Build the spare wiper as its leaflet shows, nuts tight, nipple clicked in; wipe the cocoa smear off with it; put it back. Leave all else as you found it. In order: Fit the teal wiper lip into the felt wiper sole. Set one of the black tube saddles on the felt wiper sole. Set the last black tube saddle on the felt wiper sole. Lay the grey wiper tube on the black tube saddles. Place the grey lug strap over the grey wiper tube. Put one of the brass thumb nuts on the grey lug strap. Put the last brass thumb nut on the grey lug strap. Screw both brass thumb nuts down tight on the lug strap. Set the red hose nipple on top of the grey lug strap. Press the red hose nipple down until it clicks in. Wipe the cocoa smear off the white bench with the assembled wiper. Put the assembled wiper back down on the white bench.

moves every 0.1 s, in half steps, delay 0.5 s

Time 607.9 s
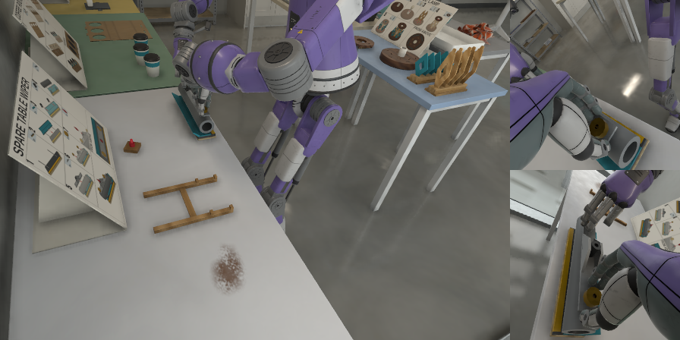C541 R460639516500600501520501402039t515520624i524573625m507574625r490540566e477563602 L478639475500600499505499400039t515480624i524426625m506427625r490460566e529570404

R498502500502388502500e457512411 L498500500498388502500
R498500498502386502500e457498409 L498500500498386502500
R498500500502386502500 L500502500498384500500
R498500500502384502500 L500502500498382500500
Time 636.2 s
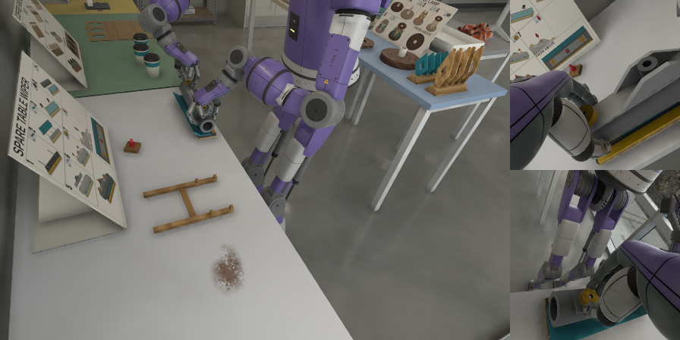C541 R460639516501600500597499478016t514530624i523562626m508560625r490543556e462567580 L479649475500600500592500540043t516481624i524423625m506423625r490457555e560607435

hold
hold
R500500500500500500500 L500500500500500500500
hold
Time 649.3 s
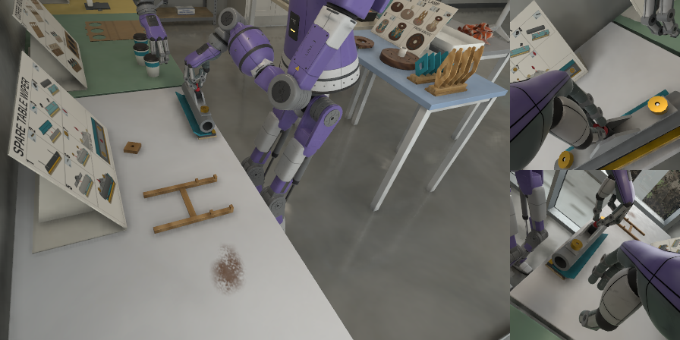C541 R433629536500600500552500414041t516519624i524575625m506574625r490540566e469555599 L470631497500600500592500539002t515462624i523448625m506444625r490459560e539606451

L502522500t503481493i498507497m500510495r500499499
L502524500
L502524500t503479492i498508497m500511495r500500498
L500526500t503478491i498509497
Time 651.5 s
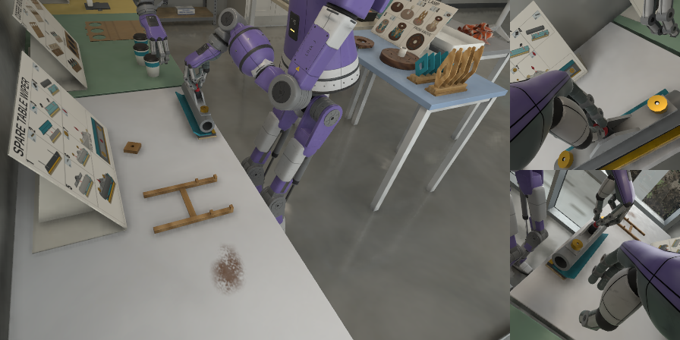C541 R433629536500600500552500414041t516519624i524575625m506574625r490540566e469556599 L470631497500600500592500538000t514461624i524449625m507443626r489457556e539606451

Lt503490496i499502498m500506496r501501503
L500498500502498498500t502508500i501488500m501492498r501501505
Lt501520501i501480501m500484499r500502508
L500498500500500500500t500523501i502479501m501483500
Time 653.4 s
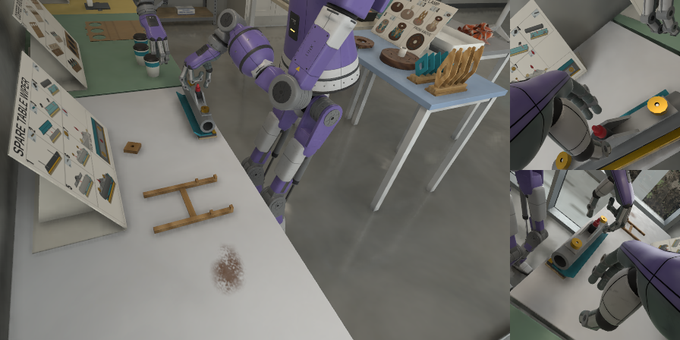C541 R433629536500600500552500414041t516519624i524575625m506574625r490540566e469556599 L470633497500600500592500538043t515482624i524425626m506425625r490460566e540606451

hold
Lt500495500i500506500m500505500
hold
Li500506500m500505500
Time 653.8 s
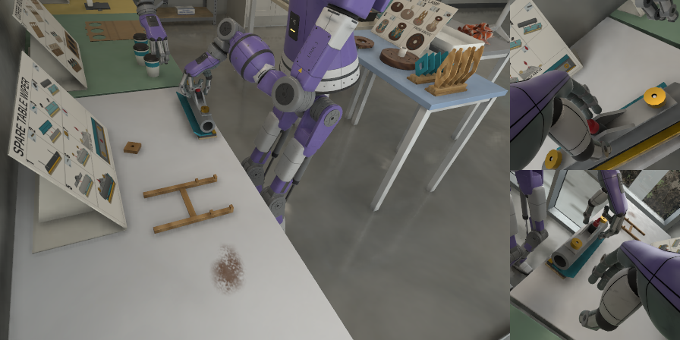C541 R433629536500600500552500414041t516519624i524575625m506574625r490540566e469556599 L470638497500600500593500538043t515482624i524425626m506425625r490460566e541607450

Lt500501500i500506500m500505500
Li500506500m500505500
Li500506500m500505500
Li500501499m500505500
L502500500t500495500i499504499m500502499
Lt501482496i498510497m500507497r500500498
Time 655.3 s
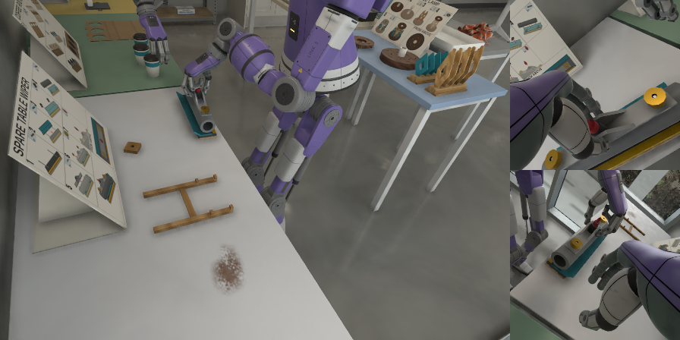C541 R433629536500600500552500414041t516519624i524575625m506574625r490540566e469556599 L470638497500600500593500538026t515477624i524436626m506436625r490460562e542607450

L508448456e497490464
L514464431e515492447
L517484421e530494439
L520496412500498498500e539492432
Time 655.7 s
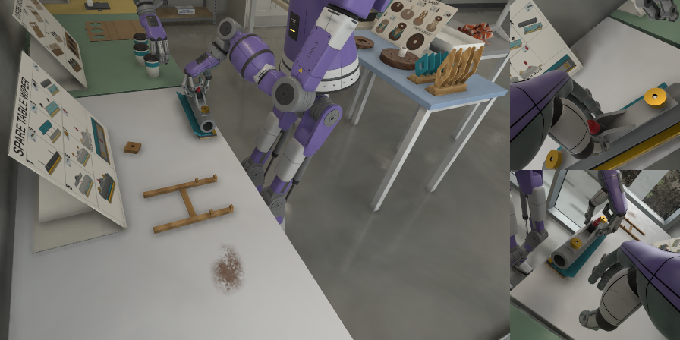C541 R433629536501600501552500414041t516519624i524575625m506574625r490540566e469556599 L471636497501600500593499538026t515478624i524437626m507436625r490459559e541606450

L518498413e541488434
L518496411500498500500e545482433
L520496412e547478433
L520498412e549474434
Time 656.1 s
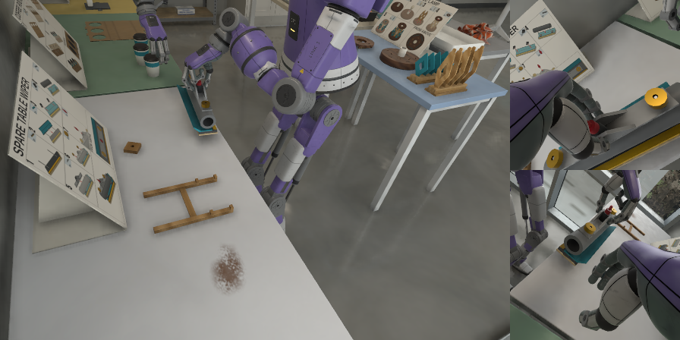C541 R433629536501600500552500414041t516519624i524575625m506574625r490540566e469556598 L472628486500600500593500538026t515478624i524437626m507436625r490458556e544605440

L520498412e550470438
L518496415500498500500e550464440
L520498412e550460442
L520498410e551456446
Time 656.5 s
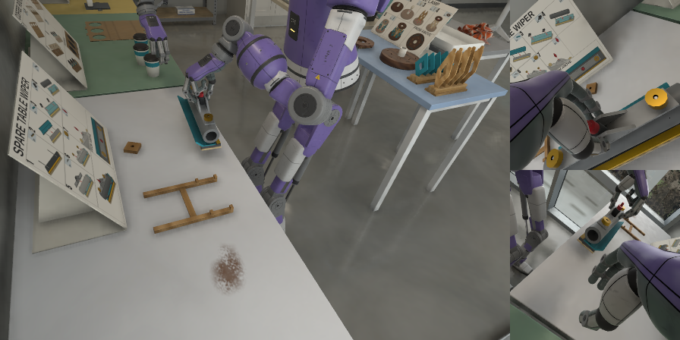C541 R433629536500600500552500414041t516519624i524575625m506574625r490540566e469556599 L476628467500600500592499539026t515478624i524437626m507436625r490458556e554601425

L520496412e549452451
L520496412500498500500e548448453
L520498414e546446457
L520498410e543444460
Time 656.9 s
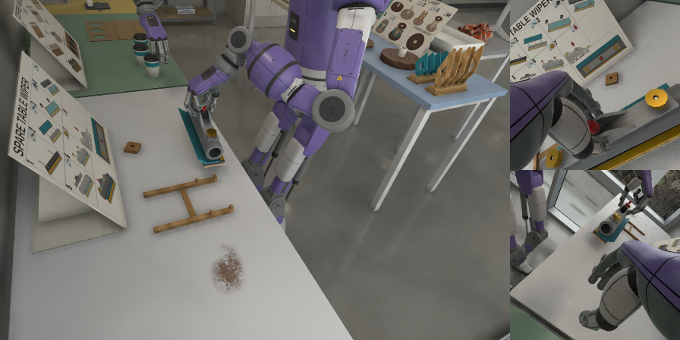C541 R433629536500600500552500414041t516519624i524575625m506574625r490540566e469556599 L481628445500600501592499540026t515478624i524437626m507436625r490458556e565594412

L520496410e541442464
L520496412498498500500e536442469
L520494412
L520498414
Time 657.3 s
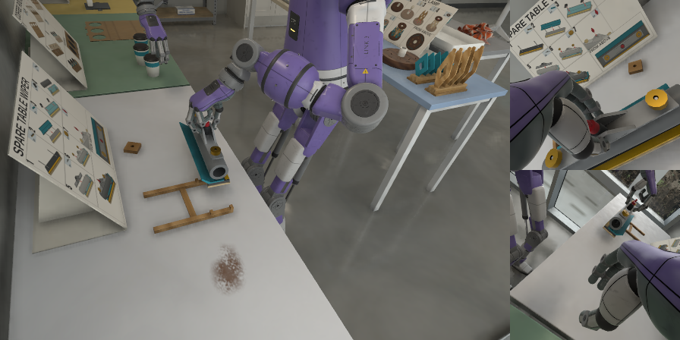C541 R433629536501600500552500414041t516519624i524575625m506574625r490540566e469556599 L485628429501600501592499540026t515478624i524437626m507436625r490458556e575583402

L520498410
L518496413500498500500
L520496412t504468489i497517494m498515493r500499500
L520496414
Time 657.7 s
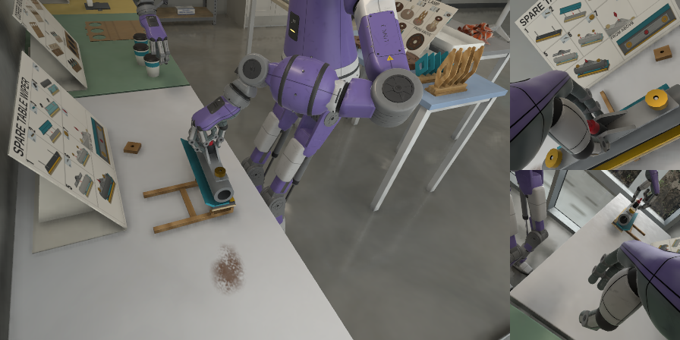C541 R433629536500600500552500414041t516519624i524575625m506574625r490540566e469556599 L489628410500600500591500541026t515478624i524437626m507436625r490458556e584570395

L520496412
L518496413500498500500
L520496412
L520496412
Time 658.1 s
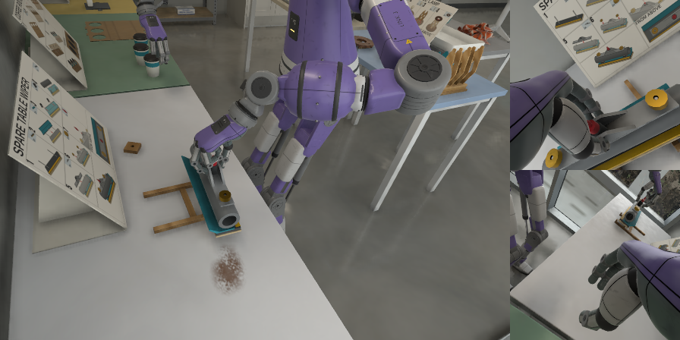C541 R433629536500600500552500414041t516519624i524575625m506574625r490540566e469556599 L493628390501600500591499541026t515478624i524437626m507436625r490458556e588560391

L520496414
L519504419
L514516431
L510526454
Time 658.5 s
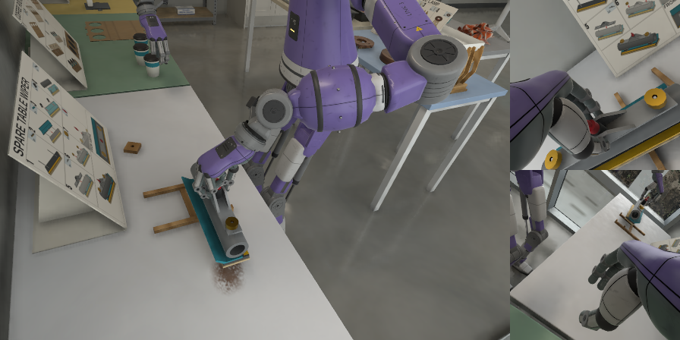C541 R433629536501600500552500414041t516519624i524575625m506574625r490540566e469556599 L497628371501600501591499542026t515477624i524436626m506436625r490457556e589554390

L507530475
L503530490498498500500
L502528498
L500518500
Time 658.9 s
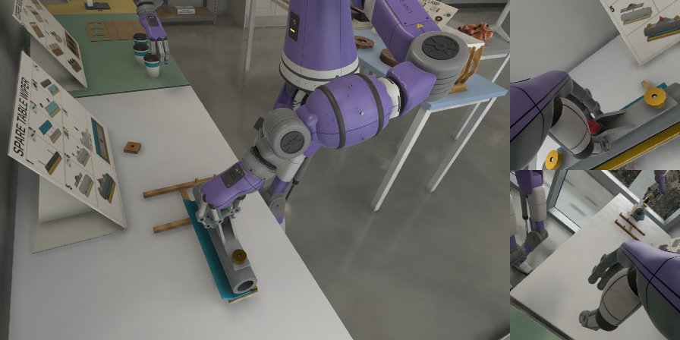C541 R433629536500600500552500414041t516519624i524575625m506574625r490540566e469556599 L501629353501600501591499542026t515477624i524436626m506436625r490457556e587556390

L500506502
L500500500
hold
hold
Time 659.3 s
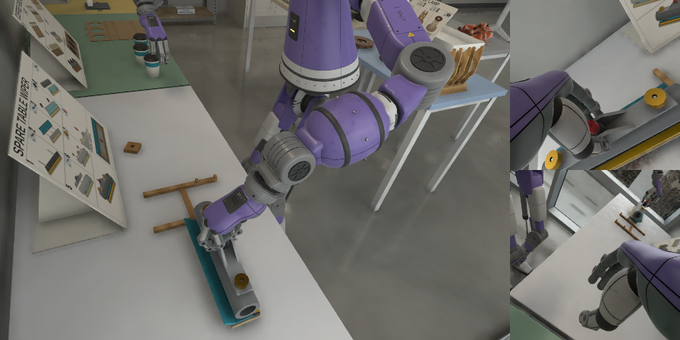C541 R433629536500600501552500414041t516519624i524575625m506574625r490540566e469556599 L502636348500600500590499543026t515477624i524436626m506436625r490457556e584561391

L507500489
L516504469
L527504448
L531504433
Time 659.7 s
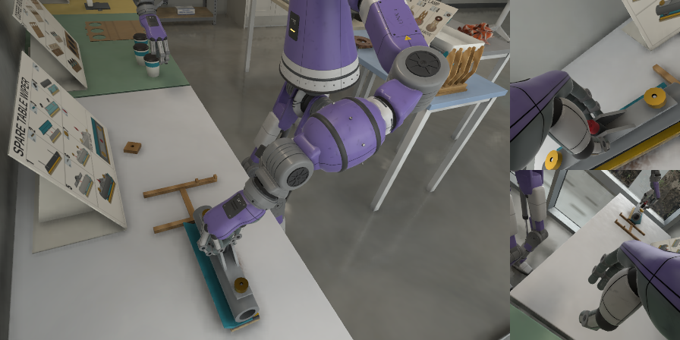C541 R433629536500600500552500414041t516519624i524575625m506574625r490540566e469556599 L502638348500600500590500543026t515477624i524436626m506436625r490457556e584562391

L532504443
L530508469
L515506504
L494506541500500498500
L476508570
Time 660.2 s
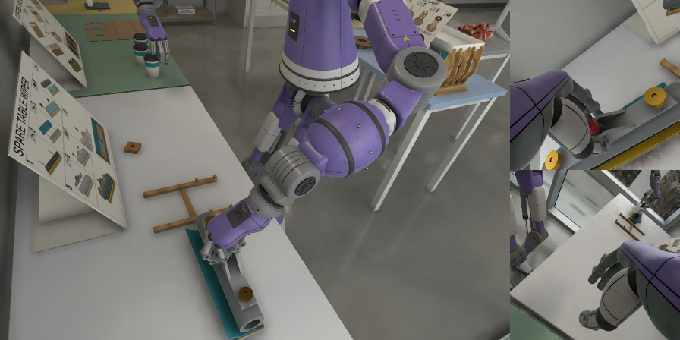C541 R433629536501600500552500414041t516519624i524575625m506574625r490540566e469556599 L506638340500600500590500543026t516477624i524437626m506437625r490457556e581563391

L473508581t502469489i498517494m500514494
L491508550
L517508492
L537508446
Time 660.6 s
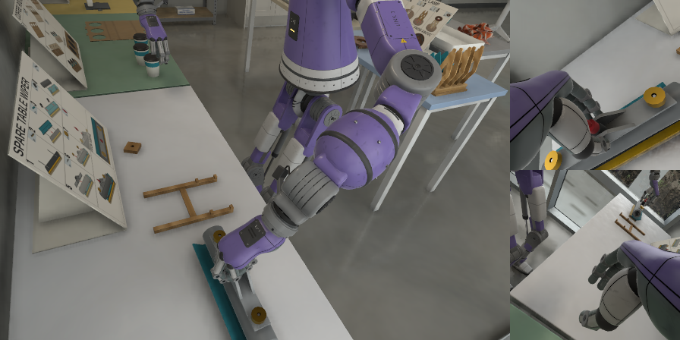C541 R433629536501600500552500414041t516519624i524575625m506574625r490540566e469556599 L510638336500600500590500543026t516477624i524436626m506436625r490457556e583562391

L544506427
L533506451
L516508498
L499506536
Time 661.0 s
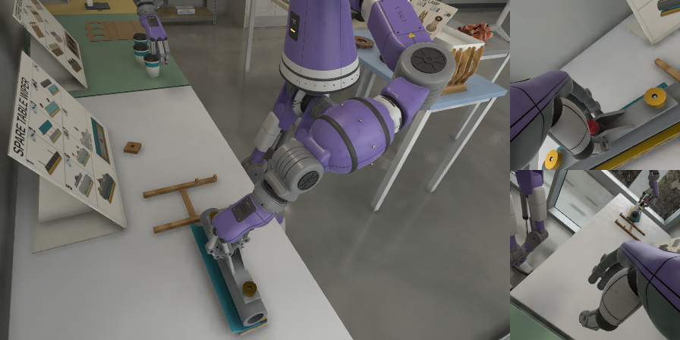C541 R433629536501600500552500414041t516519624i524575625m506574625r490540566e469556599 L507638345500600500590500543026t516477624i525437626m507436625r490457556e586560391

L483506565
L474506570
L473506563
L480506545t505468490i497516495
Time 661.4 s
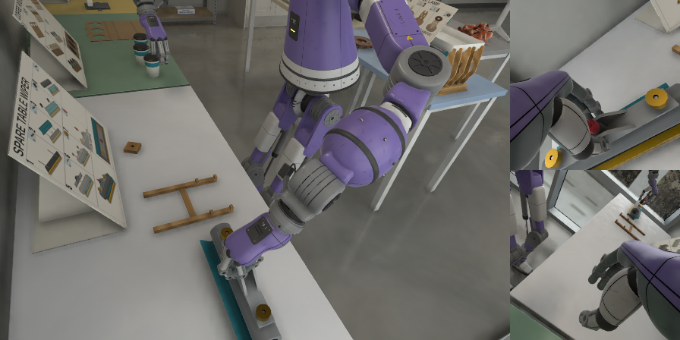C541 R433629536501600500552500414041t516519624i524575625m506574625r490540566e469556599 L513638335500600500590500543026t515477624i525437626m507436625r490457556e585561391

hold
L499506510
hold
hold
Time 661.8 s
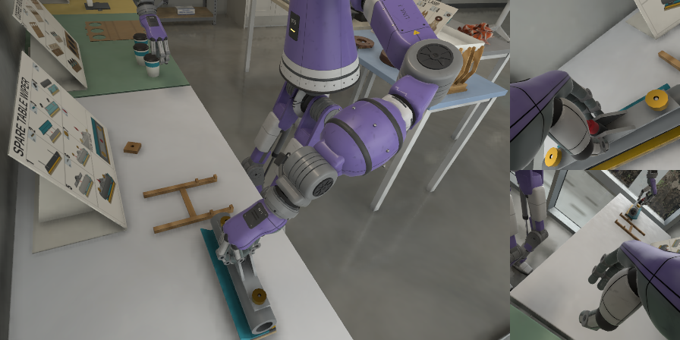C541 R433629536500600500552500414041t516519624i524575625m506574625r490540566e469556599 L510638346501600500590500543026t514477624i525437626m507436625r490457556e589557390

L499484506
L499460510
L491440521
L486444544
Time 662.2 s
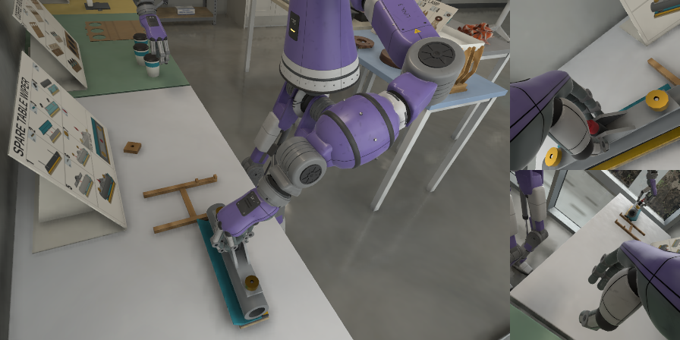C541 R433629536500600500552500414041t516519624i524575625m506574625r490540566e469556599 L508638350500600500590500543026t514478624i525437626m507436625r490457556e589557390

L481466567
L477486582
L474498585502502500500
L474500587
L474502589
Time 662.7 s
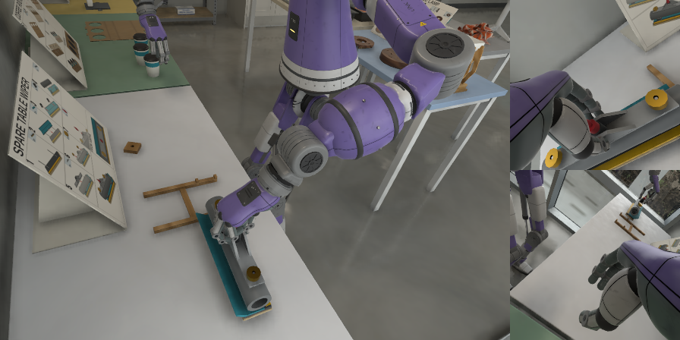C541 R433629536500600500552500414041t516519624i524575625m506574625r490540566e469556599 L507630354501600500590499543026t515477624i525436626m507436625r490457556e591549389

L476500586
L474500587
L474500589
L474500589500502500500
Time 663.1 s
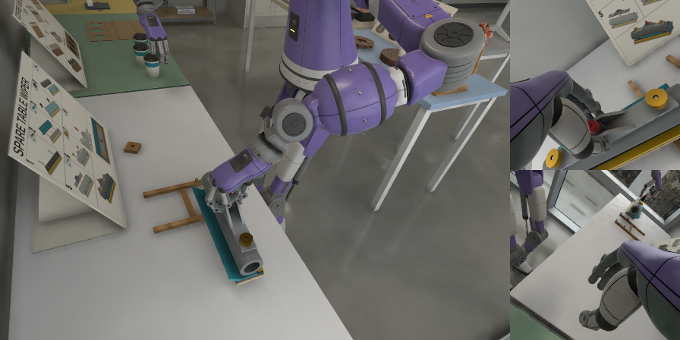C541 R433629536500600501552500414041t516519624i524575625m506574625r490540566e469556599 L502627371501600500591499542026t515477624i525436626m507436625r490457556e592550390

L474500589
L476500586
L476500586
L474500589t505469489i497517494m498515493
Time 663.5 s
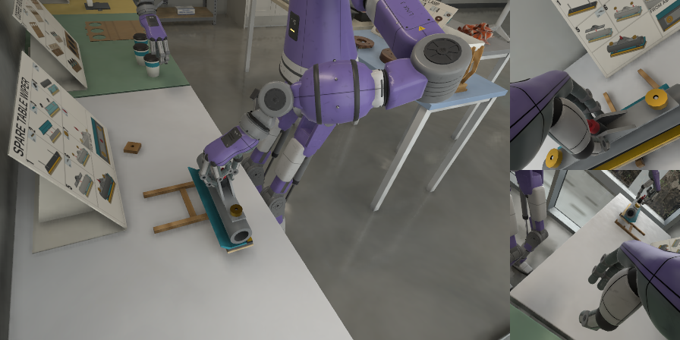C541 R433629536500600501552500414041t516519624i524575625m506574625r490540566e469556599 L497628390501600501591499542026t515477624i525436626m507436625r490457556e590560392

L474500589502502500500
L474500589
L476500584
L476502586e449550542
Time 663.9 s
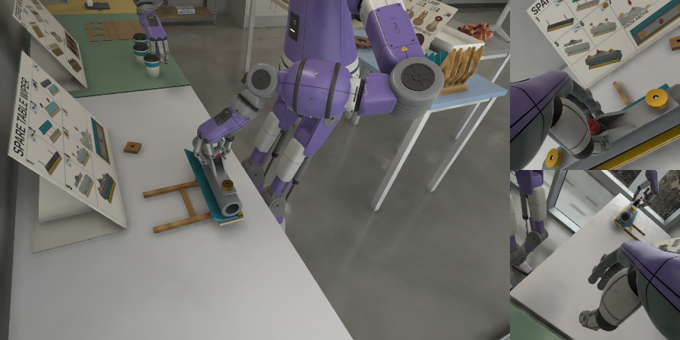C541 R433629536500600501552500414041t516519624i524575625m506574625r490540566e469556599 L491629409501600500591499542026t515477624i525436626m507436626r490457556e584573397

L474500587e448548546
L474500589e447546552
L476500586e447542554
L476500588500502500500e447538556
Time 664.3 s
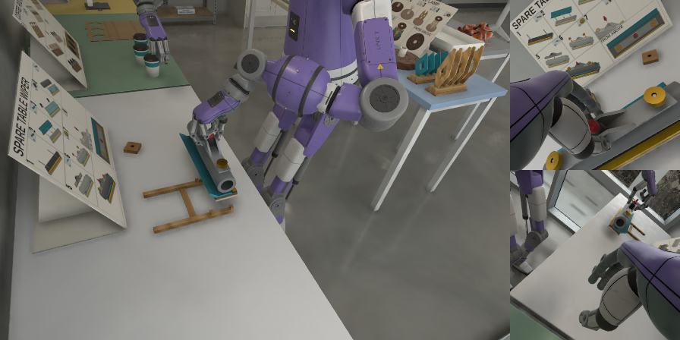C541 R433629536500600501552500414041t516519624i524575625m506574625r490540566e469556599 L486629428501600501591499541026t517477624i525436626m506436625r490457556e575587405

L474500587t502468489m499514494e448534558
L474500587e448530562
L474500587e451524564
L476500588e451518566
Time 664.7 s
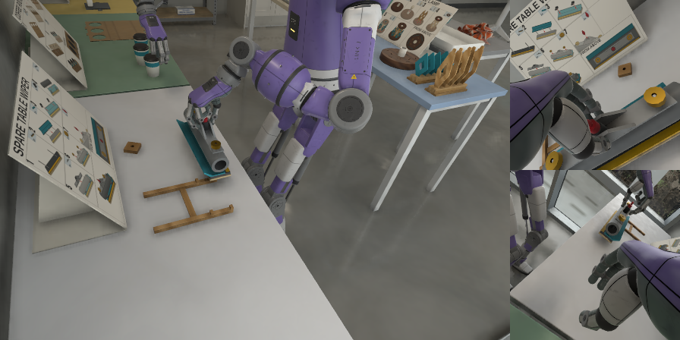C541 R433629536500600501552500414041t516519624i524575625m506574625r490540566e469556598 L480630447501600501591499541026t517477624i525436626m506436625r490457556e563597416

L476500586e453514565
L474500589e455512567
L475500582e460506562
L481510565502502500500e473504548
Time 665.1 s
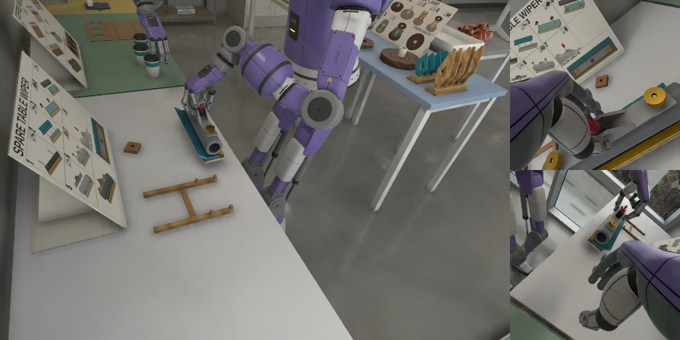C541 R433629536501600501552500414041t516519624i524575625m506574625r490540566e469556599 L475631465501600501591499540026t516477624i525436626m505436626r490457556e552603430

L490518540e490504530
L497514519e498502514
L499502506500500502500e500500502
hold
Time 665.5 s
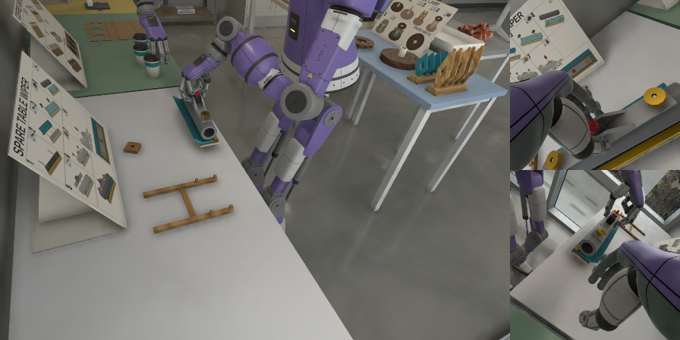C541 R433629536501600501552500414041t516519624i524575625m506574625r490540566e469556599 L470632484501600501592499540026t516477624i525436626m505436626r490457556e542606445

hold
hold
Lt502469489
hold
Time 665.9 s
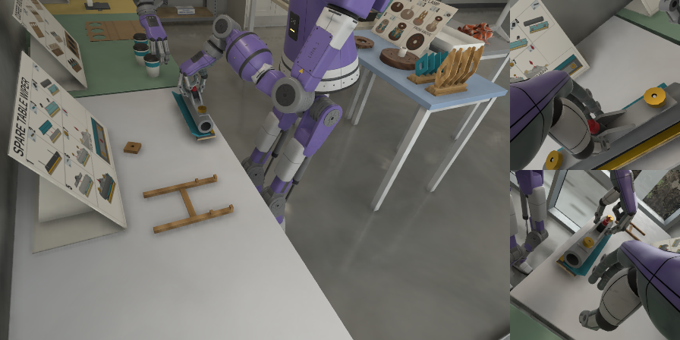C541 R433629536500600500552500414041t516519624i524575625m506574625r490540566e469555599 L467635492501600501592499540026t516477624i525436626m505436626r490457556e541606449

hold
hold
hold
hold
